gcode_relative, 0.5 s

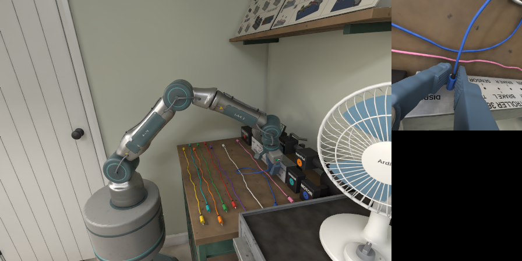R 698 -66 35, 20 26 -94, -1 96 26, 12. Base. Camera 268 -860 568, 11 93 -35, 99 -14 -7

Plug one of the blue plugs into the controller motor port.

G91 G1 X-2.4 Y0.6 Z4.2 A0.0 B0.2 C0.0 S26.9
